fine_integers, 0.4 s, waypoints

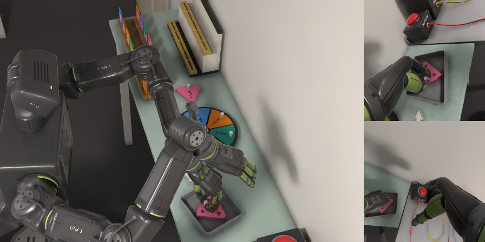R 534 -218 322, 0 0 -100, 100 0 0, 96, tips 15 -12 123, 21 106 124, 4 106 125, -13 107 122, -28 104 102. L 508 -109 33, -1 0 -100, -86 51 1, 3, tips 15 -38 124, 24 -57 125, 6 -56 125, -11 -43 56, -22 -41 51. Camera 340 -1017 1478, 6 65 -76, 100 -7 2
53395,-21818,32167,-22203,-22205,26,9600,1495,-1195,12309,2112,10564,12424,394,10617,12530,-1255,10667,12163,-2816,10435,10223,50782,-10898,3307,15557,-27183,-125,313,1523,-3797,12370,2380,-5656,12490,579,-5564,12474,-1052,-4318,5573,-2193,-4140,5110

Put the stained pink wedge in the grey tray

53377,-21829,32179,-22212,-22216,25,9600,1493,-1193,12310,2112,10562,12425,393,10616,12531,-1256,10666,12164,-2816,10434,10224,50792,-10899,3043,15549,-27194,-116,1235,1512,-3191,12423,2402,-6213,12523,580,-6113,12512,-1074,-4353,5543,-2125,-4063,5110
